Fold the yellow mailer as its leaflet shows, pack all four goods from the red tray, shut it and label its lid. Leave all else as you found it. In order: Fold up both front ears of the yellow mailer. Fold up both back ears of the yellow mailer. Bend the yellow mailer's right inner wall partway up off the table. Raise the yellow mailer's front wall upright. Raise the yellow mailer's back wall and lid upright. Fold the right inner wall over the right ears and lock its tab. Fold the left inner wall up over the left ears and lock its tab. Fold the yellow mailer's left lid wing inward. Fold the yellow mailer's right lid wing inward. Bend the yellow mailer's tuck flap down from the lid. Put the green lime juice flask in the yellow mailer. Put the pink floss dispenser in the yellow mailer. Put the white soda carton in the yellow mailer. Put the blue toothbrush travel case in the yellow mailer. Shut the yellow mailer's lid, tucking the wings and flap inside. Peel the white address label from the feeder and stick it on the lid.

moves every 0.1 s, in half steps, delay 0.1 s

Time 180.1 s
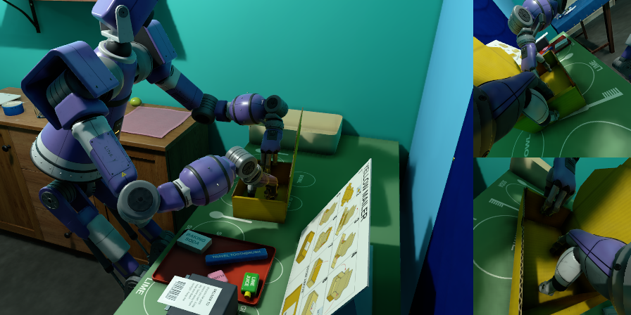C528 R519670496501600500569499572071t515503624i523588625m506590625r490541565e442628436 L526663536498599488519513597014t515467623i524438625m507437625r490458557e470629594

L502502506464500508500
L502502506464500508500
L502502506463500509500
L502504506461500507500
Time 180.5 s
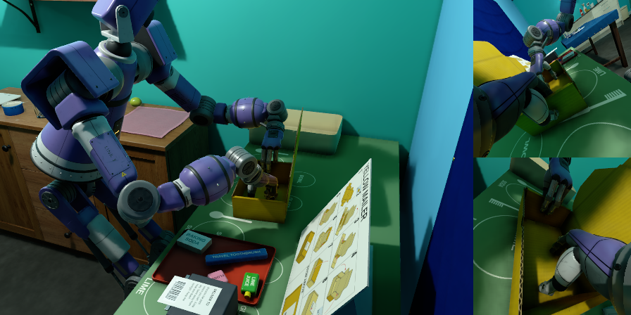C528 R519670496501600500569499572071t515503624i523588625m506590625r490541565e441628436 L526663536492592462518539590013t515464622i524437625m506436626r490458556e467631593

L502504506463500506500t503475489i498514495m499514493r500499500
L501504504464500508500
L501504502476500505500
L502502499487500503500
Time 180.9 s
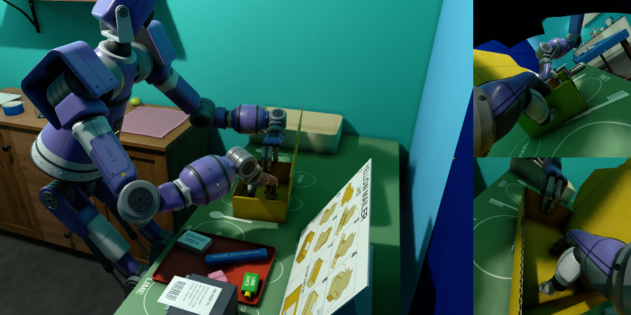C528 R519670496501600500569499572071t515503624i523588625m506590625r490541565e441628436 L526663537489581442516559579011t514462621i524436625m506436626r490457556e467632591

hold
Lt503478491i497515495m500515493
hold
hold
L500500494503500500500t501489497i499508498m500508497
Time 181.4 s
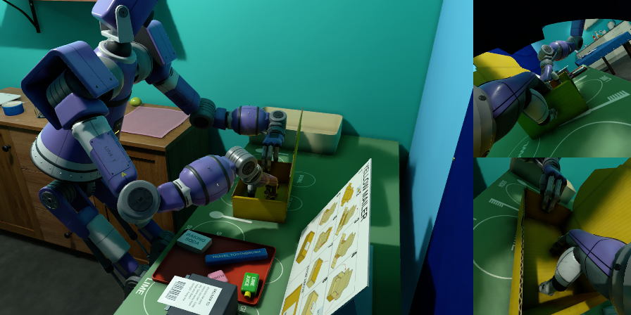C528 R519670496501600500569499572071t515503624i523588625m506590625r490541565e441628436 L526663537489580441515560579011t514462621i523436625m506436626r490457556e467632590

L500498494510500499500t501500500i501500500m499500500
L501498492513500497500t500501500i501499500m499499500
L501498492513502497500i500498500m500499500
L499498493514502498500
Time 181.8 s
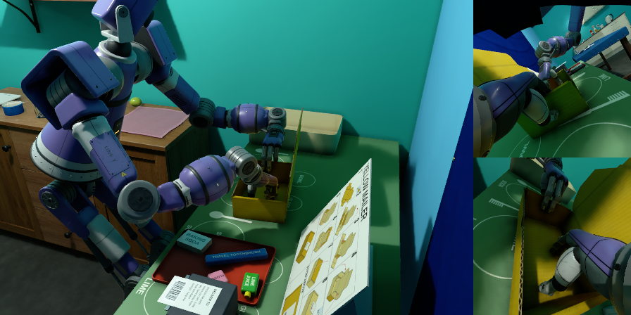C528 R519670496501600500569499572071t515503624i523588625m506590625r490541565e441628436 L526663537490585449517552584015t514465622i524435625m506435626r490457556e467632592

L501500492517500498500i500501500
L501500492516500497500i500501500
L500498494514500498500t500497499
L500500494510500499500t500496499
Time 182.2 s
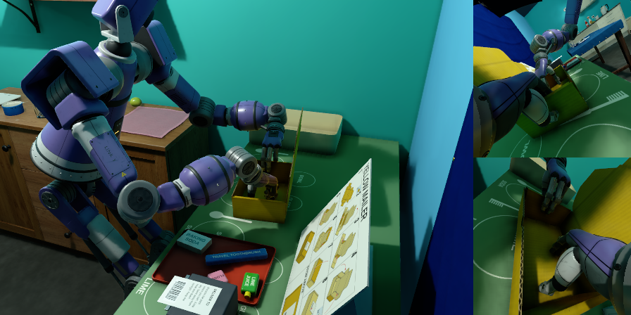C528 R519670496501600500569499572071t515503624i523588625m506590625r490541565e441628436 L526662536492591459517542589016t514467622i524435625m506435626r490457556e467631593

L502500496504500499500
Lt500495498
Lt500494498
Lt501505502i500503500m500505499r500503511
Lt501506502i500505500m500507499
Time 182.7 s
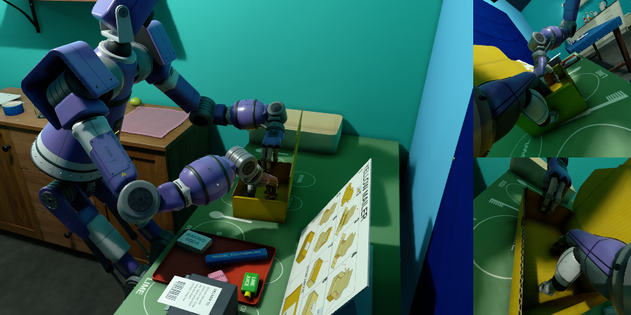C528 R519670496501600500569499572071t515503624i523588625m506590625r490541565e441628436 L526662536492592461518540590016t514467622i524435625m506435626r490457556e467631593

Li500501500m500502499r500502508
L502504499503500500500t501489497i499503498m500505497r500500501
Lt503477493i498510496m499511494r500500497
L503504500503500500500t504471488i498515494m499516492
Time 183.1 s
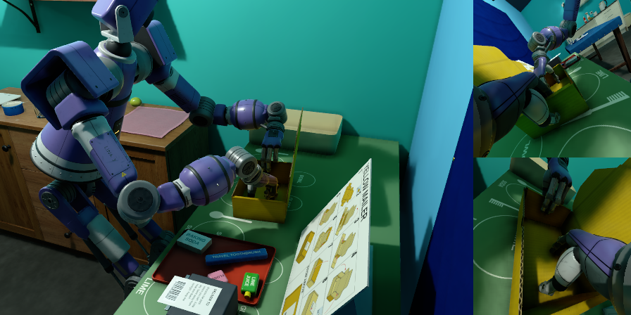C528 R519670495501600500569499572071t515503624i523588625m506590625r490541565e441628436 L526662536493592461518539590016t515469623i523438625m507438625r490460565e467631593

L502504499503500500500t503473489i498512496m499513494r500500497
L500506497510500499500t503473489i498513496m499514494r500500497
L499508496519500497500
L500512494523500496500i498513495r500500497
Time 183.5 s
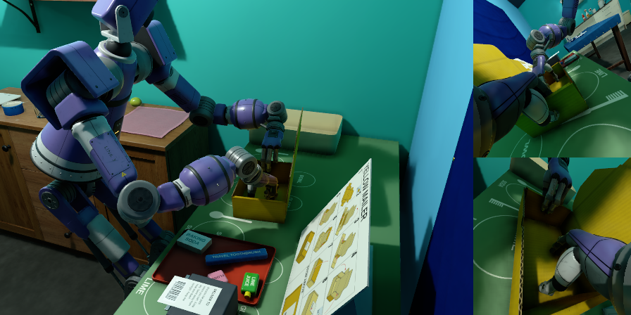C528 R519670495501600500569499572071t515503624i523588625m506590625r490541565e441628436 L526663536494594466518534592012t515467623i523440624m506440624r490459561e468631594

L500514497523500496500
L500516500524500497500r500499497
L501516502524500497500
L501516502526500496500
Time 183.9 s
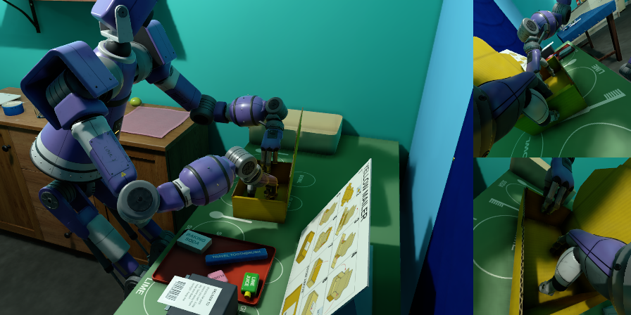C528 R519670495501600500570499572071t515504624i523589625m506591625r490541565e442628436 L526663536497598482519518596011t515468623i523441624m506441624r490459558e469629594

L501516502526498496500t503472488i499511496m499512495r500499499
L503516503517498498500
Li499510497m500511497r500499499
L504516507
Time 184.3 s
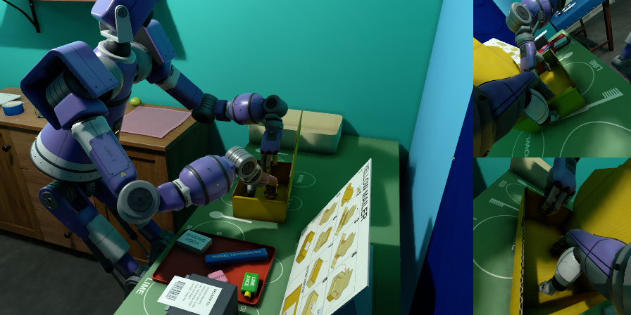C528 R519670495501600500569499572071t515504624i523589625m506591625r490541565e442628436 L525663535499600494519506598011t515468623i523442624m506441623r490458556e471628594

hold
hold
R496522498 L502512509497500503500
R496524498 L502506509488500505500
R496526498 L504506510478500506500
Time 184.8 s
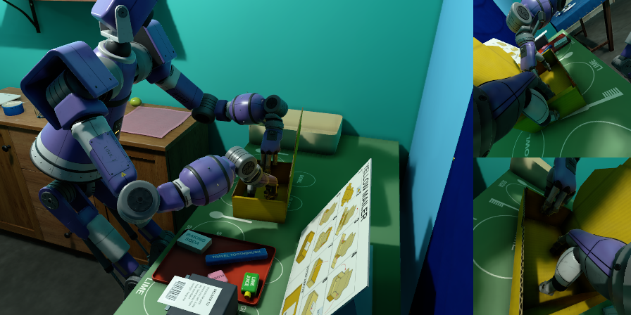C528 R519670496501600500569499572071t515504624i523588625m506590625r490541565e442628436 L526663535498600491519510598012t515467623i524441624m507440624r490457556e470629594

R495528497 L503506513473500505500
L503504513470500505500
L505504512471500507500i498513495m499514493
L503504513470500508500
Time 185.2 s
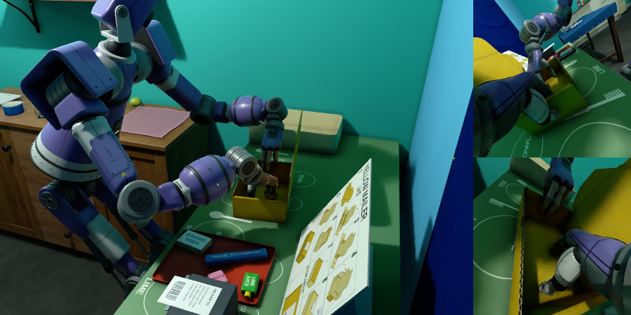C528 R519670496501600500569499572071t515503624i523588625m506590625r490541565e442628436 L526663536495595470518530593011t515465623i524439625m507439626r490457556e468630594

L503504513468500506500
L503506513467500508500
L503504513468500509500t502476490i497515494m498516492r500500499
L504504510474500507500
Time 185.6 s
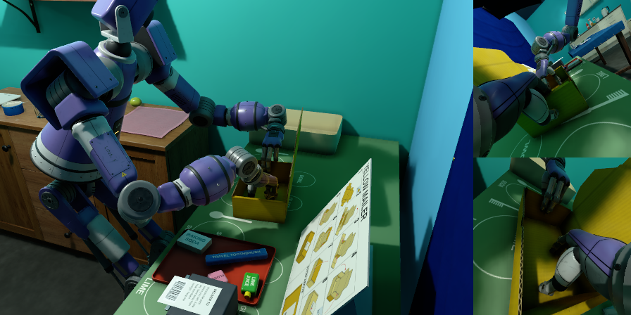C528 R519670496501600500569499572071t515503624i523588625m506590625r490541565e442628436 L526663537490585449517552584010t515463622i524439625m508438626r490457556e467632592

L502502509480500504500
L501502507487500503500t502479491i497517493m498517491
L502500506
Li497516494
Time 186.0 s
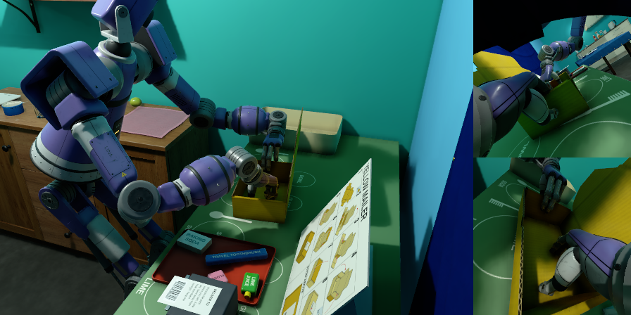C528 R519670496501600500569499572071t515503624i523588625m506590625r490541565e442628436 L526663537489580441515561578010t515463622i524437625m508438626r490457556e468632591

hold
L501500504496502501500i497518494
L501498502509502498500
L500498500523500496500
L500498497530500495500
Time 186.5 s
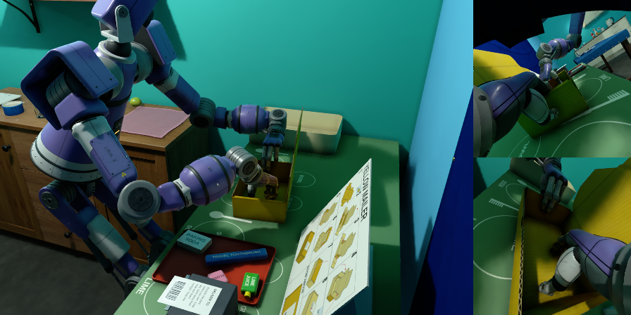C528 R519670496501600500569499572071t515503624i523588625m506590625r490541565e442628436 L526663537491585449516552584009t515463622i525439625m508438626r490457555e467632592

L499500496533502495500
L499502493537502494500
L499504493537500494500
L499506493537500494500
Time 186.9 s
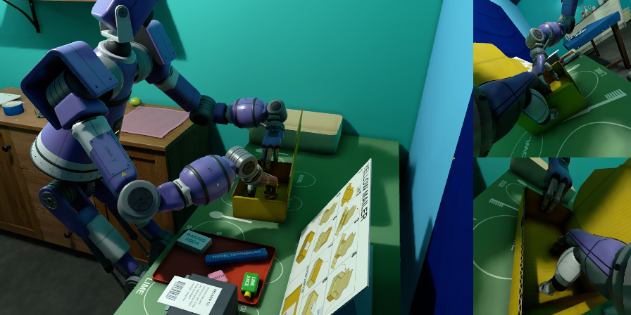C528 R519670496501600500569499572071t515503624i523588625m506590625r490541565e442628436 L526662537496596472518529594008t515463622i525440625m508439625r490458553e468630595

L499508493536502495500
L502508499517502498500t503477490i497512495
L501508504494500502500
L502506509483500505500
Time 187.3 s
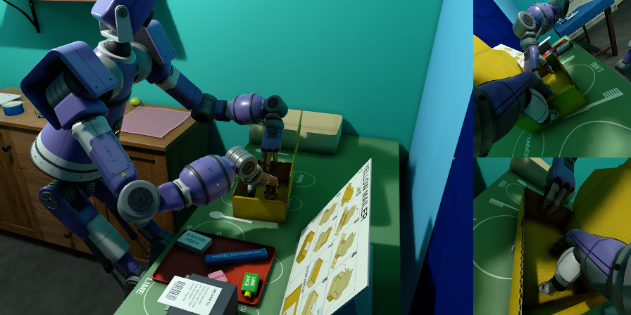C528 R519670496501600500569499572071t515503624i523588625m506590625r490541565e442628436 L526662536497598482519518597008t515464623i524442624m508441624r490457555e469629595

L502506509480502504500
L504506507478500506500
L502504509478500506500
L502504509478500506500
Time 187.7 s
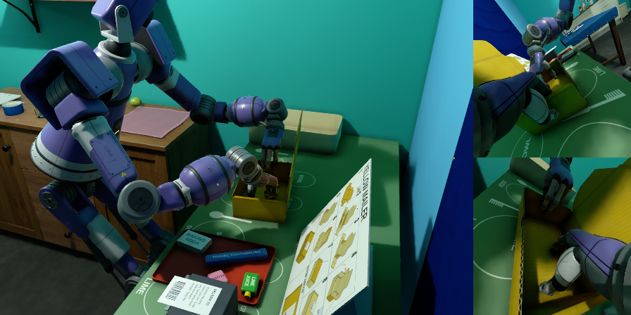C528 R519670496501600500569499572071t515503624i523588625m506590625r490541565e442628436 L526662537494594467518533593008t515464622i523441624m508441625r490457556e468630594

L504504507480500504500
hold
hold
hold
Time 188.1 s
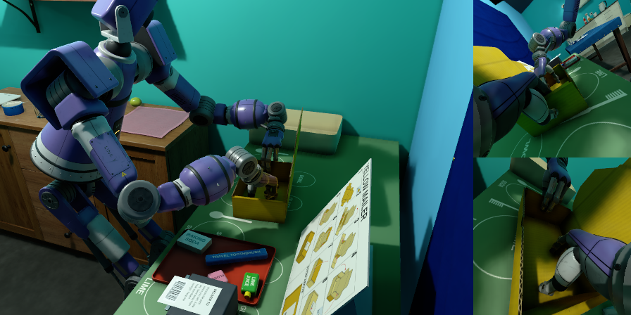C528 R519670496501600500569499572071t515503624i523588625m506590625r490541565e442628436 L526662537493591459518541589007t515462622i524441624m508440625r490457556e467631594

hold
L500502500514500498500t504479491m497515492
L500502497529500496500
L500504494536500495500
L500508494536500495500
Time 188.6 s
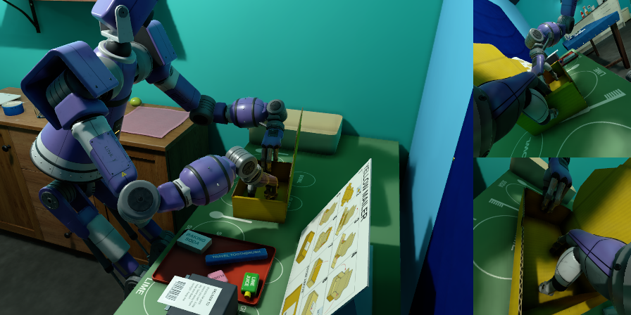C528 R519670496501600500569499572071t515503624i523588625m506590625r490541565e442628436 L526662537495596472519529594007t515462622i523441624m505440625r490457554e468629595

L502510496529500496500
L503508500516500500500
L503506503498500501500
L504506505486500505500
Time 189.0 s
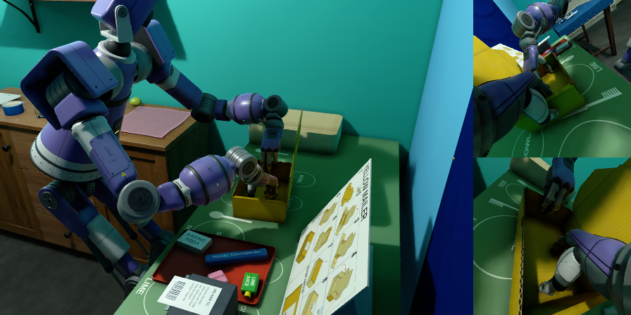C528 R519670496501600500569499572071t515503624i523588625m506590625r490541565e442628436 L526662537498599487520514597006t514463622i523442624m504441624r490457555e469628595

L504506507478500506500t504478490m501513494
L504504507477498504500
L504504507480498504500
L504504507483500505500
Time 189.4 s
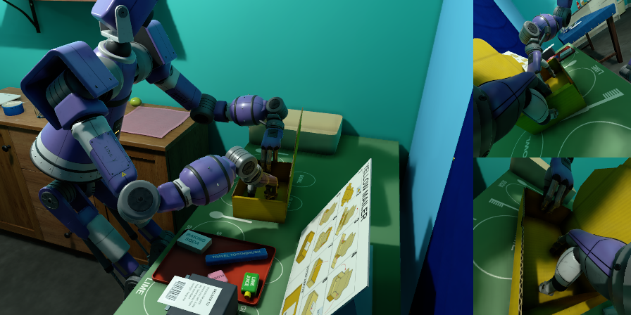C528 R519670496501600500569499572071t515503624i523588625m506590625r490541565e442628436 L526662537495596472519529594006t515463622i523442624m506441625r490457556e468630595

L504502505488500505500
L504502505
L503502503498498501500
Lt503480491m499514492
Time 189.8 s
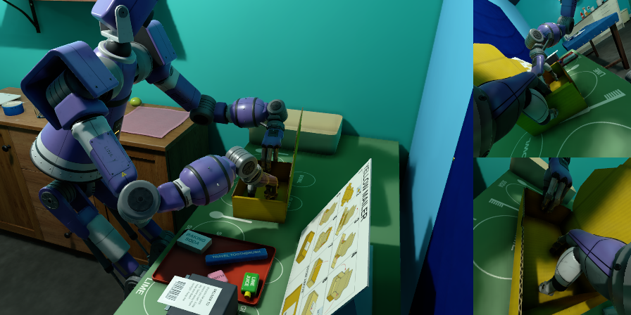C528 R519670496501600500569499572071t515503624i523588625m506590625r490541565e442628436 L526662537493594466519535592006t515462622i523441624m506441625r490457557e468630595

hold
L503502503501500502500t503482493i498511496
L503506500510500499500t502485494i499509497m500512494
L502510496520500498500t502488495i499508497m500511494
